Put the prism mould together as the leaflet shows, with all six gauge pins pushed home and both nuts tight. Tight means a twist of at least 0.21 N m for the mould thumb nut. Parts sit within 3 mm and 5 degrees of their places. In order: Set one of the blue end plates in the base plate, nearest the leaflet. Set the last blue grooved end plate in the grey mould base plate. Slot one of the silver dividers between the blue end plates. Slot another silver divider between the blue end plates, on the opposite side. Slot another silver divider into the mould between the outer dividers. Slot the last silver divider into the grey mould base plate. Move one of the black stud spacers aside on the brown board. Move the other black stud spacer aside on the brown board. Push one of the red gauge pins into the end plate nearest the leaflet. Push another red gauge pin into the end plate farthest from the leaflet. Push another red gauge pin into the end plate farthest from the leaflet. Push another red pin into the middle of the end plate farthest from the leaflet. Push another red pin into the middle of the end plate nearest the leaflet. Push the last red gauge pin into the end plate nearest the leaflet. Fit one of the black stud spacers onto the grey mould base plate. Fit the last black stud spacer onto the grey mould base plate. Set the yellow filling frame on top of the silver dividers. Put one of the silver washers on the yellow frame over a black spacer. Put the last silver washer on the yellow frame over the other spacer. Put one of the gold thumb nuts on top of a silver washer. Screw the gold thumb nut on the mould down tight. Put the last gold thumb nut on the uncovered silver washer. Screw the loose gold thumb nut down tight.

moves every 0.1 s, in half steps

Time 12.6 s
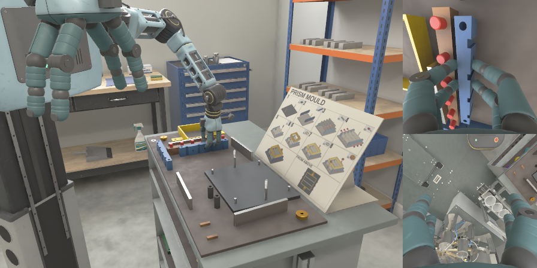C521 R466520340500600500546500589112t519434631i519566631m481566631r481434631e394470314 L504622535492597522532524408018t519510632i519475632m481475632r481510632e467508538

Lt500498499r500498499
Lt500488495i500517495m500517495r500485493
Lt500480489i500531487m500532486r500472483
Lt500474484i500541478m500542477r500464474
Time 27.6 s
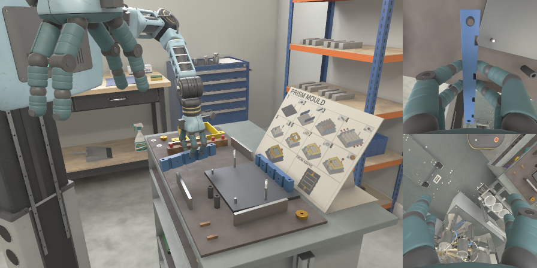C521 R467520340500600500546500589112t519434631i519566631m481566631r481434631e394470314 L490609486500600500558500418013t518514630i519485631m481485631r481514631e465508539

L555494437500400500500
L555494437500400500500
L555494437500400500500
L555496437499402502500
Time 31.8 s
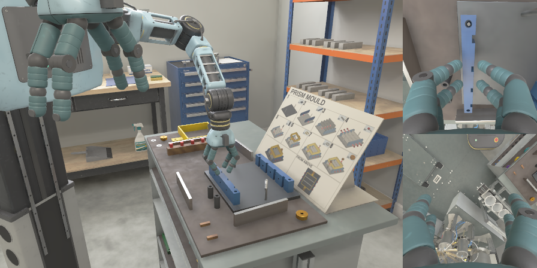C521 R467520340500600500546500589112t519434631i519566631m481566631r481434631e394470314 L511612467501600496595501532022t518519630i519481631m481481631r481519631e487514523

L533432607t500501500i500499500m500499500r500502500
L542454638503496502500t500502501i500499500m500499500
L549478657i500499500m500499500
L551492665503496502500
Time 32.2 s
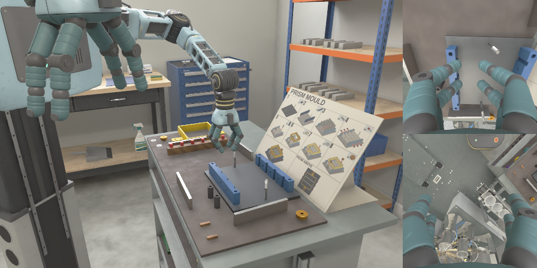C521 R466520340500600500546500589112t519434631i519566631m481566631r481434631e394470314 L517603487500600497594501534025t518521631i519480631m481480631r481521631e475508534

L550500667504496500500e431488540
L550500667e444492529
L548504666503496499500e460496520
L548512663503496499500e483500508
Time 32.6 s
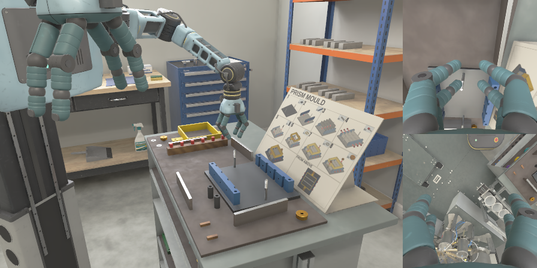C521 R467520340500600500546500589112t519434631i519566631m481566631r481434631e394470314 L525603514500600498594501535025t518521631i519479631m481479631r481521631e467507539

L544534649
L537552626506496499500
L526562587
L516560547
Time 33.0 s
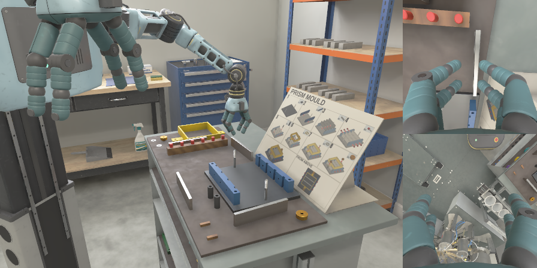C521 R467520340500600500546500589112t519434631i519566631m481566631r481434631e394470314 L531609536499600499593501537025t518521631i519479631m481479631r481521631e470508537

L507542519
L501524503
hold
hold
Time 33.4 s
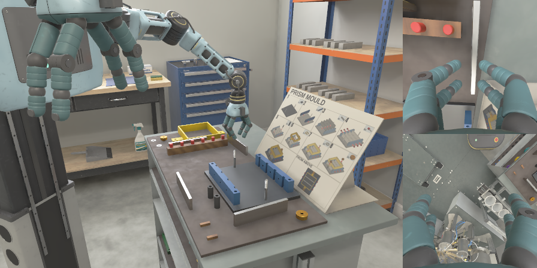C521 R467520340500600500546500589112t519434631i519566631m481566631r481434631e394470314 L532614539500600500593500538025t518521631i519479631m481479631r481521631e474510534

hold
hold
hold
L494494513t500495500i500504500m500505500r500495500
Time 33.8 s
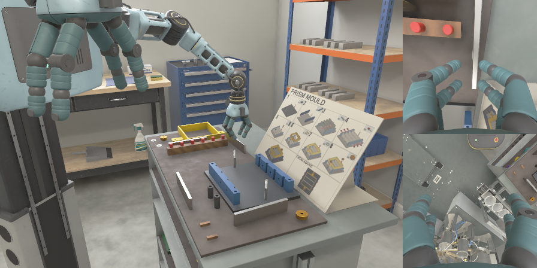C521 R467520340500600500546500589112t519434631i519566631m481566631r481434631e394470314 L532615539500600500593500538025t518521631i519479631m481479631r481521631e474510534

L488488535
L479480565i500504500
L474480580499498502500t500494498i500508498m500509497r500491497
L476492574t500499500i500501500m500501500r500499500
